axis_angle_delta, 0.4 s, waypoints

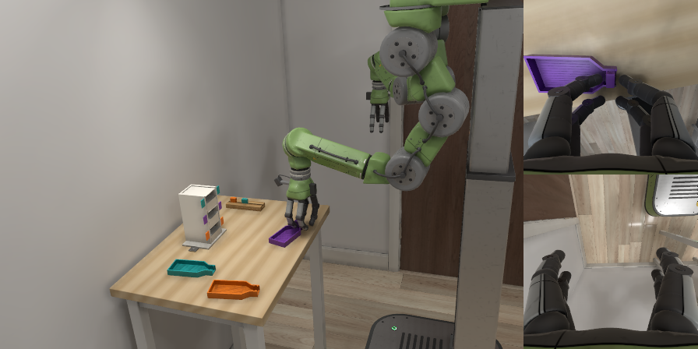R 271 -546 926, 0 0 -100, 0 100 0, 126, tips 18 -74 147, 18 74 147, -18 74 147, -18 -74 147. L 379 164 825, 0 0 -100, -25 -97 0, 22, tips 18 19 146, 18 -20 146, -18 -16 146, -18 16 146. Camera -48 1380 1502, 38 -85 -37, -92 -38 -9

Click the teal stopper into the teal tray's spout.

right position: 0.0 0.0 0.0
left position: 0.5 -0.2 1.9; rotation: 0.03 0.04 1.00 0.5; gripper: 2.3; thumb: 0.0 0.1 0.1; index: 0.0 -0.1 -0.1; middle: 0.0 -0.4 0.1; ring: 0.0 0.3 0.1
